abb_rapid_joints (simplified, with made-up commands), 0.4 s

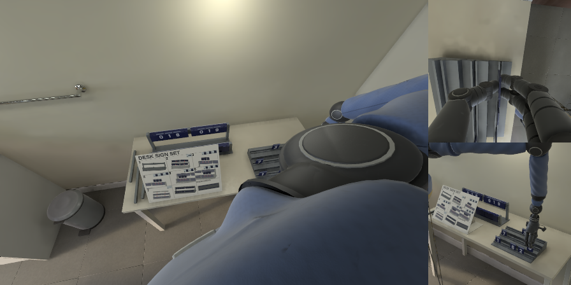R joints 62 111 -116 107 -40 -2 -68, 143 -814 112, -5 4 -100, -86 51 6, 0, tips 0 -11 175, 15 9 177, -15 9 177. Torso joints 884. Base. Head -41 52. Camera 107 -61 953, 47 -40 -79, -65 -76 -1
MoveAbsJ [61.6,111.3,-116.0,107.0,-39.5,-2.4,-67.6], v10, fine, tool0;
g_MoveTo 0.0;
Set_thumb [0.0,-10.8,175.4];
Set_index [15.2,8.7,177.4];
Set_middle [-15.2,9.1,177.3];
Set_torso [884.5];
Set_base [0.0,0.0,0.0];
Set_head [-40.9,51.9];

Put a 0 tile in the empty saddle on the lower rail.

MoveAbsJ [62.7,108.6,-108.9,110.8,-47.6,-4.6,-60.8], v300, fine, tool0;
Set_thumb [0.0,20.2,156.4];
Set_index [15.2,-17.1,163.5];
Set_middle [-15.2,-14.7,165.3];
Set_head [-40.7,51.9];
